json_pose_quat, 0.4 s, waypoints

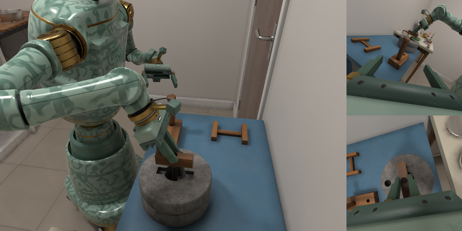R 478 -402 167, 49 1 -87, 2 -100 -1, 21. L 338 25 129, 41 -90 -15, -89 -43 17, 110. Camera 575 -841 599, -17 80 -57, 98 20 -2
{"right": {"position": [0.478, -0.402, 0.167], "rotation": [0.005, -0.968, -0.007, -0.253], "gripper": 0.021}, "left": {"position": [0.338, 0.025, 0.129], "rotation": [0.399, 0.670, -0.355, 0.516], "gripper": 0.110}}

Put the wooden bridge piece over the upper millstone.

{"right": {"position": [0.480, -0.401, 0.152], "rotation": [0.000, -0.968, -0.008, -0.249], "gripper": 0.000}, "left": {"position": [0.339, 0.025, 0.129]}}
